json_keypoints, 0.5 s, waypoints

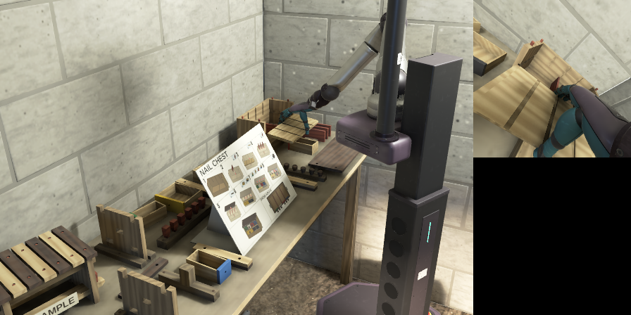R 564 -4 105, 19 8 -98, 88 44 20, 96, tips 16 -17 120, 21 112 121, 4 112 122, -12 112 119, -28 105 102. Base. Camera -1007 1295 930, 76 -49 -43, -55 -83 -3
{"arm": {"points": [542.0, -13.8, 222.9, 513.5, -29.8, 93.7, 615.1, 21.0, 117.0], "thumb": [15.6, -17.4, 120.1], "index": [21.2, 112.1, 120.7], "middle": [4.4, 112.1, 122.5], "ring": [-11.9, 111.5, 118.7], "little": [-27.8, 104.7, 102.0]}, "base": [0.0, 0.0, 0.000]}

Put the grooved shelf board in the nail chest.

{"arm": {"points": [552.5, -9.3, 221.8, 524.6, -26.1, 92.6, 626.1, 24.9, 116.1], "thumb": [13.4, -7.1, 122.2], "index": [21.2, 100.0, 124.7], "middle": [3.9, 105.5, 123.9], "ring": [-12.4, 107.0, 120.5], "little": [-27.7, 104.8, 102.0]}, "base": [-0.7, 0.5, 0.000]}
